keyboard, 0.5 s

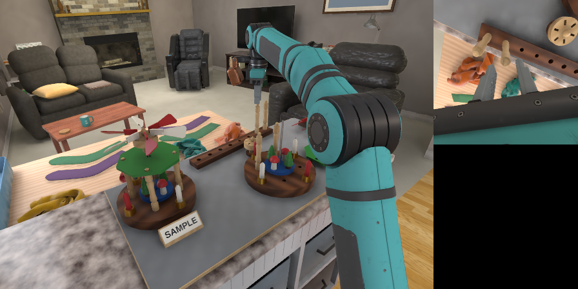R 143 310 922, 0 100 0, -27 0 -96, 33. Camera 1350, -3 48 88, 100 5 0

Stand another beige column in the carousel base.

> d1 f28
